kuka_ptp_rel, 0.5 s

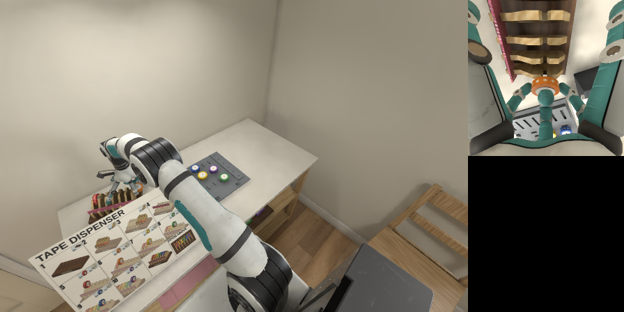R joints -8 57 61 1 61 85, 753 103 865, 2 2 -100, 21 -98 -2, 98, tips 0 -119 127, 112 -37 129, 18 26 148, 12 -17 93, -32 -10 148. Torso joints 647. Base. Camera 5 131 1599, 54 -50 -68, -67 -74 0

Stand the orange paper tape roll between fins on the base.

PTP_REL {A1 -0.39, A2 1.77, A3 -1.21, A4 0.00, A5 -0.57, A6 0.38}
GRIP(82.9)
